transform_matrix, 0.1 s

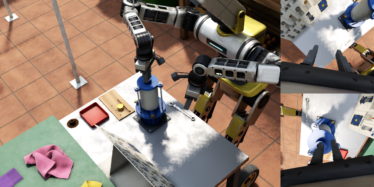R 407 -124 318, 0 0 -100, 88 47 0, 22. L 388 114 337, 15 -21 -97, -80 -59 0, 50. Base. Camera 1080 853 1438, -38 -59 -71, -78 62 -10
right matrix: -0.468 0.884 -0.003 0.407 0.884 0.468 0.004 -0.124 0.005 -0.001 -1.000 0.318; gripper: 0.022
left matrix: 0.574 -0.804 0.155 0.388 -0.777 -0.594 -0.206 0.114 0.258 -0.002 -0.966 0.337; gripper: 0.050
base: 0.000 0.000 0.000

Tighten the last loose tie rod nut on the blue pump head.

right matrix: -0.792 0.610 0.004 0.422 0.610 0.792 -0.001 -0.134 -0.004 0.001 -1.000 0.315
left matrix: 0.574 -0.804 0.154 0.388 -0.777 -0.594 -0.206 0.114 0.258 -0.002 -0.966 0.337
